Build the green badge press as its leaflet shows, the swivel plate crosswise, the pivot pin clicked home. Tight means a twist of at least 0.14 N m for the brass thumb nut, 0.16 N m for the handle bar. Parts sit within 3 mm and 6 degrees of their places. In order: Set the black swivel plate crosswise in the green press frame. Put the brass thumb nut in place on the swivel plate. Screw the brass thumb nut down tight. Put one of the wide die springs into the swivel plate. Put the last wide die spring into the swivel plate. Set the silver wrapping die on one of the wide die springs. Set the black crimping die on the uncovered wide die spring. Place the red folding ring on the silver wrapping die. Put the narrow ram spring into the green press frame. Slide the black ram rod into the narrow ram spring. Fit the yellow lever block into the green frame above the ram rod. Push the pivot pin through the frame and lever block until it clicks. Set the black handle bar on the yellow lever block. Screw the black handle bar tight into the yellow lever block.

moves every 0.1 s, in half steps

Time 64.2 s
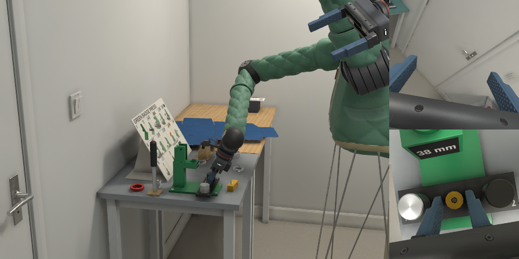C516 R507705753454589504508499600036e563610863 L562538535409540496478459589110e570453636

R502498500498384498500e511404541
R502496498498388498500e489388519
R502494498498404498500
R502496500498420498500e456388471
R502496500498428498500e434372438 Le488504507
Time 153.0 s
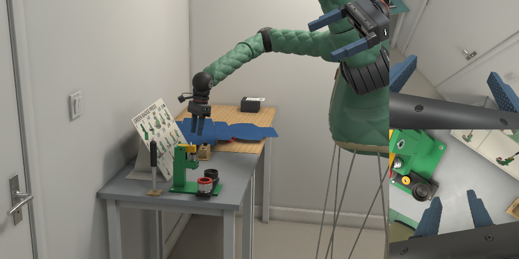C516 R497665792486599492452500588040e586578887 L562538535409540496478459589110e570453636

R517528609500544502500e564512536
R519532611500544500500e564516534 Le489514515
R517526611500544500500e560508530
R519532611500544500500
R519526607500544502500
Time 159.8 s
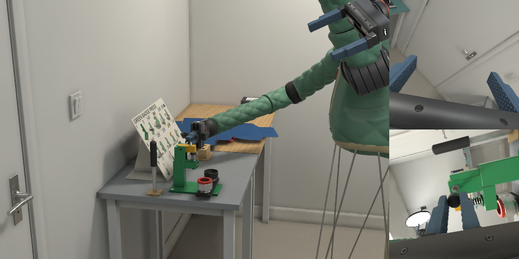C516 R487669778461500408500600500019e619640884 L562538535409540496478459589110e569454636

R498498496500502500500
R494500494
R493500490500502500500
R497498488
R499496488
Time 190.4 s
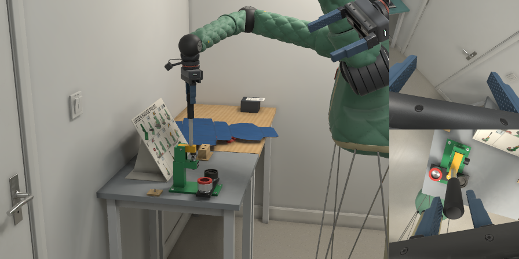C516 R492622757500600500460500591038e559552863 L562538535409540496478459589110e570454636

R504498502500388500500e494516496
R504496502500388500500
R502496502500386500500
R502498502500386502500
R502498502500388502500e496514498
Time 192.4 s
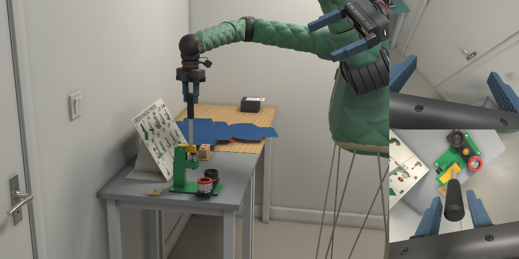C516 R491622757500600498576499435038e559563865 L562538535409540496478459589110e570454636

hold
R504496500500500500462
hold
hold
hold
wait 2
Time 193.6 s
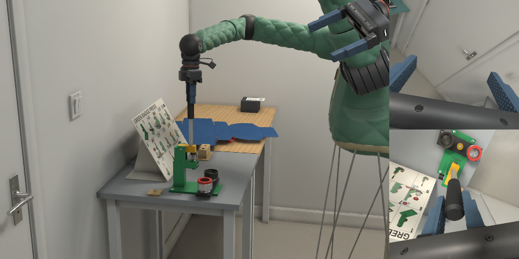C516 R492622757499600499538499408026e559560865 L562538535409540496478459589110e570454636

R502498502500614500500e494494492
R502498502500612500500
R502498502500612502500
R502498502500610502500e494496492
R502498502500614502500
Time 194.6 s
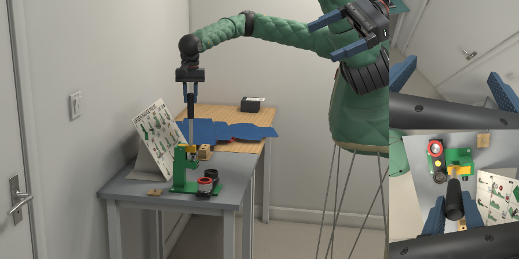C516 R491622757500600501400500506026e558556863 L562538535409540496478459589110e570454636

R504498502502612502500
R502498502502612502500e493490490
R502498504500612500500
R502498504500612500500
R504498504502612502500e496492494
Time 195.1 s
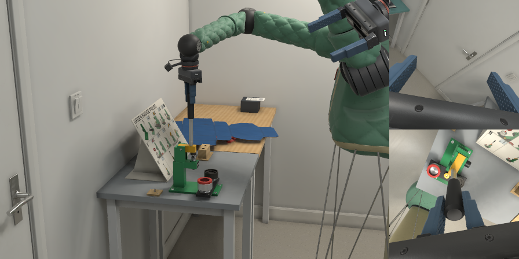C516 R491622757501600500453500588026e558553863 L562538535409540496478459589110e570454636

R504498502502612500500
R504498502502614500500e496486492
R504498502502612500500
R504498504502614500500
R504498504500612500500e495486490
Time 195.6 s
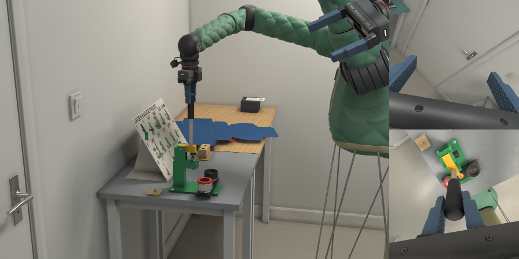C516 R491622757501600499558500582026e559550863 L562538535409540496478459589110e570454636

R504498504500614500500
R504498502502614500500
R504498502502614500500
R502498502500612500512e495486490
R502498504500582500500
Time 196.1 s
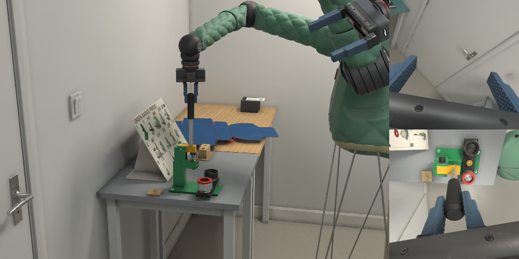C516 R492623757500600498600500494027e560545862 L562538535409540496478459589110e570454636

R502498502502538500500
hold
R504498502500498500500
R504498502500466500500
R502498502500422500500
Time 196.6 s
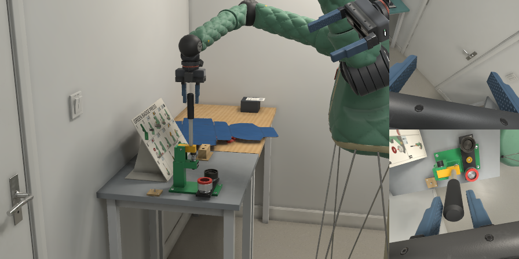C516 R492623757500600499599500486038e560545862 L562538535409540496478459589110e570454636

R502496502500396500500e492522499
R502498504500386500500
R504498502500384500500
R504498500500384500500e492520497
R502496502502384500500
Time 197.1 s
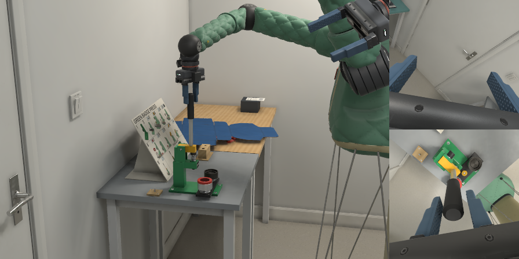C516 R492623757501600500566500575038e559549863 L562538535409540496478459589110e570454636

R502496502502386500500
R502498502500386500500e494518498
R504498502500386500500
R504498502500386500500
R504498502500386500500
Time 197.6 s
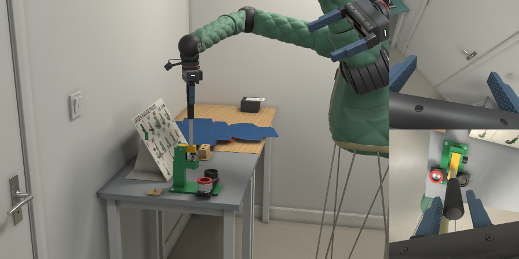C516 R492623757500600501471499596038e558552863 L562538535409540496478459589110e570454636

R502498502500384500500e494516496
R502498502500384500500
R502496500502384500500
R504498502502384500500e494516496
R502496500500384500500
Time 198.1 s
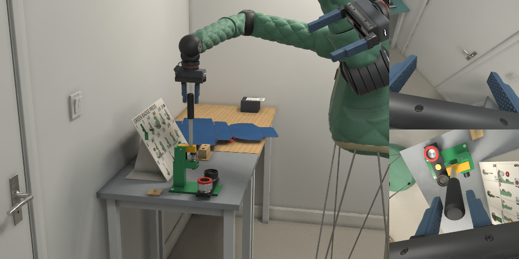C516 R491623757499600502403499523038e558555863 L562538535409540496478459589110e570454636

R502496502500386500500
R502498502500386500500e496516498
R504498502500386498500
R504498502500388498500e496508496
R502498502500384500500
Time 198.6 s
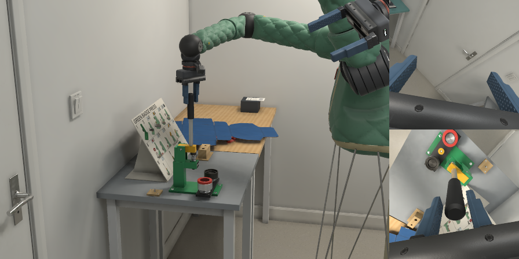C516 R492623757499600500430499429038e558558864 L562538535409540496478459589110e570454636

R502496500500386502500
R502496500500386500500
R504498502502384500500e496514498
R504498502502386500500
R504498502500388500500
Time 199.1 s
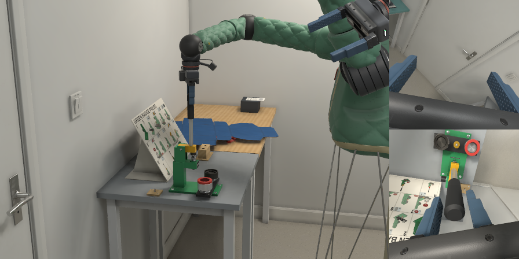C516 R491623757498600499525500403038e559561865 L562538535409540496478459589110e570454636

R502498502500408498500e496510498
R502498502500448500500
hold
hold
hold
R502496502500500500462
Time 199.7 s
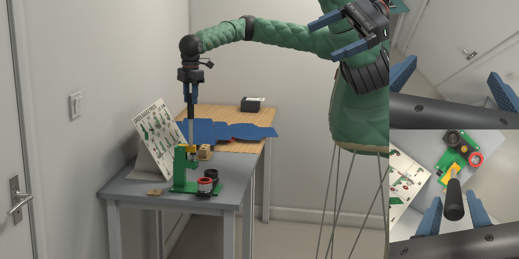C516 R491623757499600499563500422038e559561865 L562538535409540496478459589110e570454636

hold
hold
hold
R504498502500522500500
R504498502500564500500
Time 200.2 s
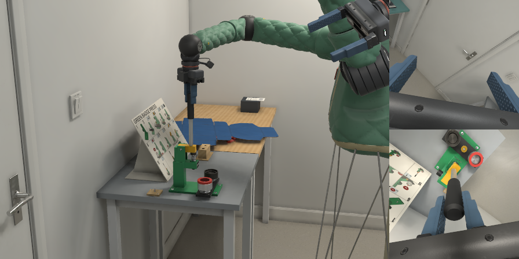C516 R491623757499600499559500419026e558561865 L562538535409540496478459589110e570454636

R502498504500600500500
R502498504500612500500e496492494
R502498504500614500500
R502498504500618500500
R502498504500616500500e494496492
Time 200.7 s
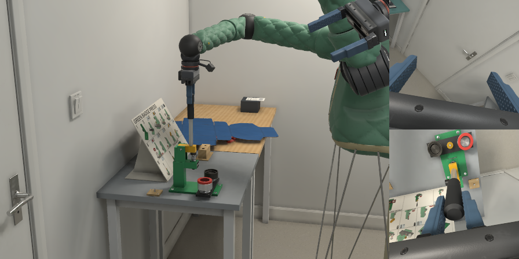C516 R491623757499600499467499405026e559560865 L562538535409540496478459589110e570454636

R504498504500616500500
R504498504502614500500e493488490
R504498502502616500500
R504498502502616500500
R504498504500616500500e494496492
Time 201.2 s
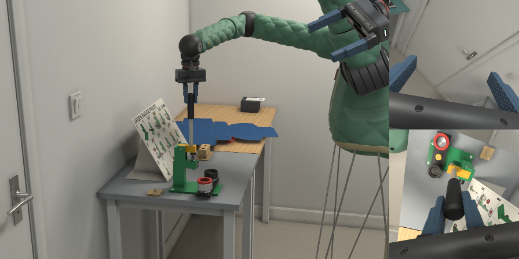C516 R491623757499600501402500480026e558557864 L562538535409540496478459589110e570454636

R504498504500616500500
R504498504502616500500e493488490
R504498502502614500500
R504498502502618500500
R504498502500614500500e493492490
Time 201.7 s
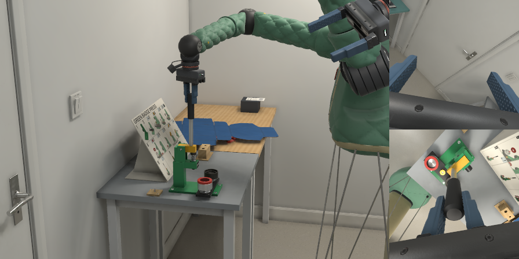C516 R492623757501600500434500575026e558554863 L562538535409540496478459589110e570454636

R504498502500614500500
R504498502502614500500
R504498502502618500500e493490490
R504498502502616500500
R504498502502616500500
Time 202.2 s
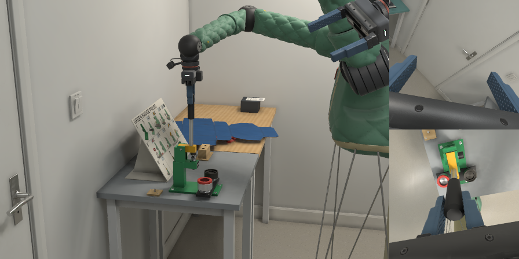C516 R492623757501600499530501595026e559551863 L562538535409540496478459589110e570454636

R502498502502614500500e496488492
R502498502500614500500
R502498502500616500500e495484490
R504498504502602498500
R504498504502564498500
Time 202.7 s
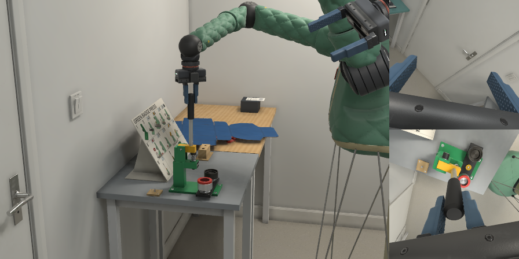C516 R492623757500600498594501535026e559546862 L562538535409540496478459589110e570454636

R504498504
hold
hold
R504498504500546498500
R504498504500582498500
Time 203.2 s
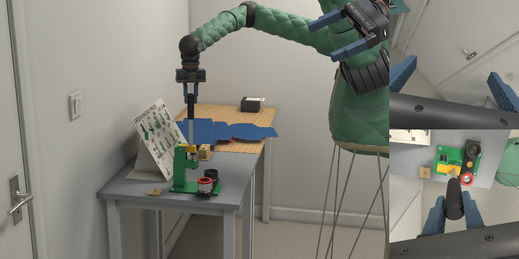C516 R492623757500600498600501507026e560546862 L562538535409540496478459589110e570454636

R504498504502566498500e493492490
R504498502502526498500
hold
hold
R504498502500502498514
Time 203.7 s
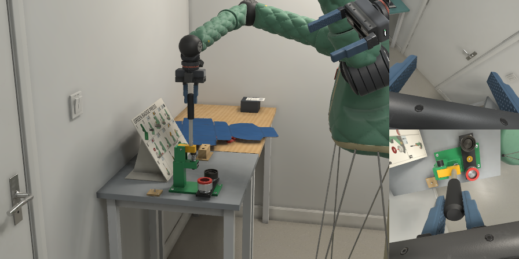C516 R491623757499600499598500479025e560544862 L562538535409540496478459589110e570454636

hold
hold
hold
R502494502
R502476502
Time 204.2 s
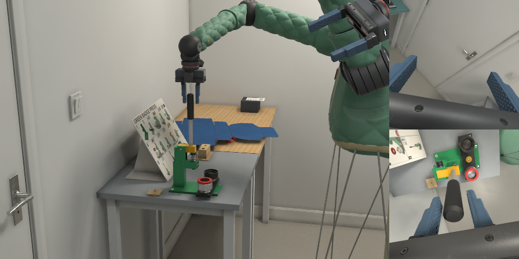C516 R492623757500600499598499478040e559544862 L562538535409540496478459589110e570454636

R502458502
R506444504500500502500
R512440507500496504500
R525450516501488508500
R542470527503478512540
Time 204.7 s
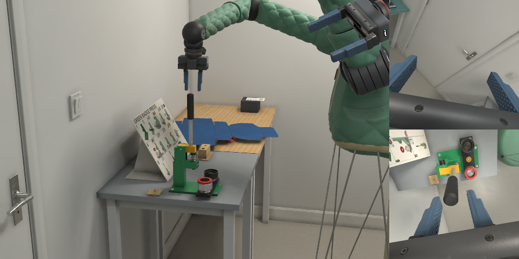C516 R495610759496600499599504483040e564539864 L562538535409540496478459589110e570454636

R561480540503466520540e555492549
R573480547504458526540
R581480551504454528540
R581482549504456526527
R567484540503464522500
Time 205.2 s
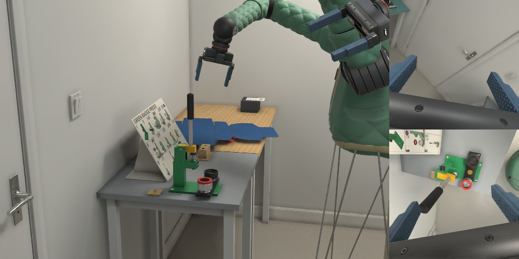C516 R512606770476597498596524517110e584538881 L562538535408540496478459589110e570454636

R546490527503474514500
R523494513503486508500
hold
hold
R502498500
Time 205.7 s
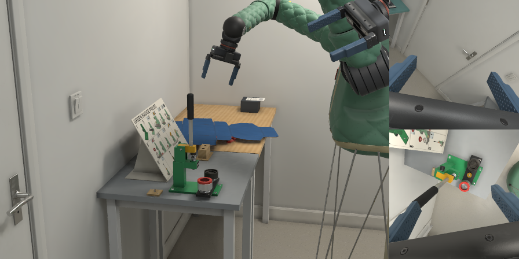C516 R517605773469595496591530529110e592540886 L561538535409540496478459589110e569454636

hold
hold
hold
hold
hold
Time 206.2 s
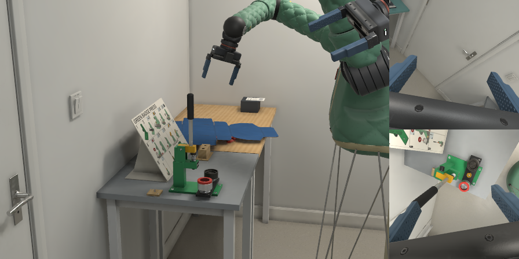C516 R518605773469595496591530529110e592540886 L562538535409540496478459589110e570454636

hold
hold
hold
hold
hold
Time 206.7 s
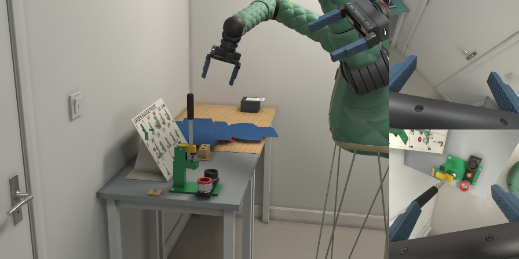C516 R518605773469595496591530529110e592540886 L562538535409540496478459589110e569454636

hold
hold
hold
hold
hold
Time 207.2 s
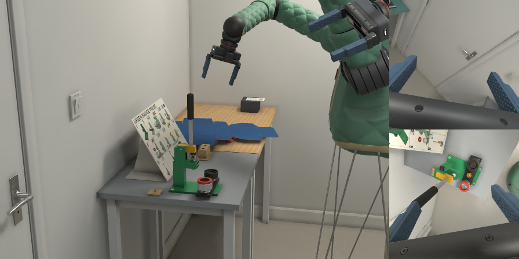C516 R518605773469595496591530529110e592540886 L562538535409540496478459589110e570454636

done
